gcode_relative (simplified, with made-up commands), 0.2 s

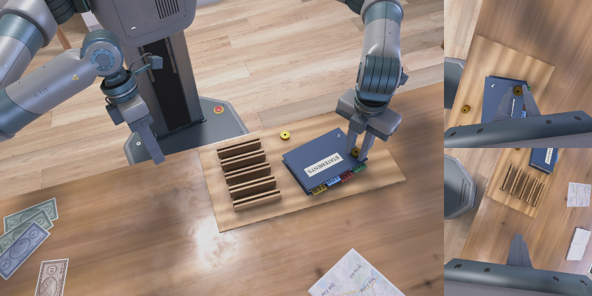R 548 -147 183, 31 6 -95, 95 7 32, 0. L 680 304 57, 0 0 -100, 94 34 1, 24. Base. Camera 1074 -149 868, -57 16 -81, 41 90 -11

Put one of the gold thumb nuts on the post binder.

T2 G91 G1 X0.1 Y0.0 Z-1.5 A0.0 B0.0 C-20.4 S18.3
